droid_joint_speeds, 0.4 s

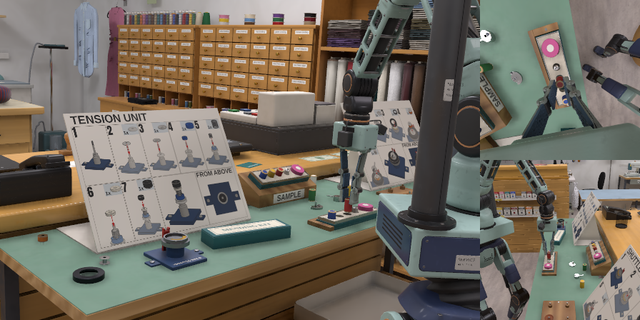R joints -26 27 -8 118 6 36 62, 430 145 71, 0 1 -100, -74 -67 0, 18. Torso joints 381. Base. Camera -927 457 410, 98 -2 -19, -1 -100 5

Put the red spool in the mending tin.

[0.01, 0.05, 0.01, 0.00, 0.01, -0.05, -0.01, 0.94, 0.000, 0.000, 0.000, 0.000]
